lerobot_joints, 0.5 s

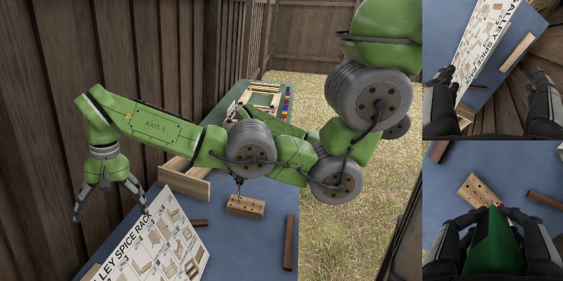R joints -16 -13 48 73 130 135 81, 466 -89 183, 3 1 -100, 44 90 2, 18, tips 20 -16 144, 18 18 145, -18 18 145, -18 -18 145. L joints 31 9 84 17 53 -137 -109, 513 455 347, 4 1 -100, 65 76 3, 126, tips 18 74 147, 18 -74 147, -18 -74 147, -18 74 147. Torso joints 847. Base. Camera 22 762 790, 51 -74 -43, -81 -58 3
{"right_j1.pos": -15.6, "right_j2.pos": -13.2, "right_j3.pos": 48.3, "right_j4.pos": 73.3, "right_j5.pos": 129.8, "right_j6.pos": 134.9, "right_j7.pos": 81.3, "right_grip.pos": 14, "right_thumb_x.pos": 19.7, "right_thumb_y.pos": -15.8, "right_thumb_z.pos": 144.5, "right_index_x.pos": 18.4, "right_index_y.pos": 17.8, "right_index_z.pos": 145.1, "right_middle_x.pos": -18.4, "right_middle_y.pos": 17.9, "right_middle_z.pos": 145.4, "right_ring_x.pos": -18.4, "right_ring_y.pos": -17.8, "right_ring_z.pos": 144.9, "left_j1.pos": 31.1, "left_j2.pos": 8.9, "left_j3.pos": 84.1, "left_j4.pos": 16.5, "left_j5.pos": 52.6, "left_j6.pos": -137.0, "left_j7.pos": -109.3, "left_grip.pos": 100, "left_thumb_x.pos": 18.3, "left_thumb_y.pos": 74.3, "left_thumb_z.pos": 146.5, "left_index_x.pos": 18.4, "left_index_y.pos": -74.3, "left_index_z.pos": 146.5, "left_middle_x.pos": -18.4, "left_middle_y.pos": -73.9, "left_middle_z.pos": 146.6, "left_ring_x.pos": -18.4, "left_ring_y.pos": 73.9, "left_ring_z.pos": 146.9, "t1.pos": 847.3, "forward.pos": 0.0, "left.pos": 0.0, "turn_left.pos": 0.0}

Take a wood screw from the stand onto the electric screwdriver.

{"right_j1.pos": -15.6, "right_j2.pos": -12.0, "right_j3.pos": 44.7, "right_j4.pos": 73.4, "right_j5.pos": 132.6, "right_j6.pos": 130.9, "right_j7.pos": 84.1, "right_grip.pos": 2, "right_thumb_x.pos": 18.6, "right_thumb_y.pos": 12.1, "right_thumb_z.pos": 128.7, "right_index_x.pos": 19.4, "right_index_y.pos": -24.2, "right_index_z.pos": 119.1, "right_middle_x.pos": -17.4, "right_middle_y.pos": -24.1, "right_middle_z.pos": 119.4, "right_ring_x.pos": -17.4, "right_ring_y.pos": 23.2, "right_ring_z.pos": 119.9, "left_j1.pos": 31.1, "left_j2.pos": 9.1, "left_j3.pos": 83.9, "left_j4.pos": 16.5, "left_j5.pos": 52.5, "left_j6.pos": -137.0, "left_j7.pos": -109.3, "left_grip.pos": 100, "left_thumb_x.pos": 18.3, "left_thumb_y.pos": 74.7, "left_thumb_z.pos": 146.5, "left_index_x.pos": 18.4, "left_index_y.pos": -74.3, "left_index_z.pos": 146.6, "left_middle_x.pos": -18.4, "left_middle_y.pos": -74.1, "left_middle_z.pos": 146.7, "left_ring_x.pos": -18.4, "left_ring_y.pos": 74.2, "left_ring_z.pos": 146.8, "t1.pos": 847.3, "forward.pos": 0.0, "left.pos": 0.0, "turn_left.pos": 0.0}
